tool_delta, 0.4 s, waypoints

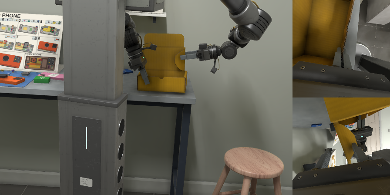R 192 339 1686, -97 21 15, -15 0 -99, 62. L 27 446 1596, 42 90 -6, -15 1 -99, 3. Base. Camera 495, 2 31 95, 100 -5 0

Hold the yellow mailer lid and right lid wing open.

R497498522501499500501 L501500503499499501497 B500500500
